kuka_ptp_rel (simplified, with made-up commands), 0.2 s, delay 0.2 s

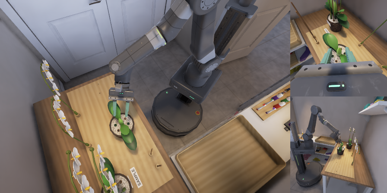R joints 29 34 86 58 50 76, 588 -168 233, 63 39 -67, 60 -80 9, 44. Torso joints 489. Base. Camera 708 57 874, -37 -26 -89, -62 79 2

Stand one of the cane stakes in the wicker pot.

PTP_REL {A1 -1.34, A2 -2.29, A3 3.22, A4 0.57, A5 -2.21, A6 -17.74}
GRIP(32.2)
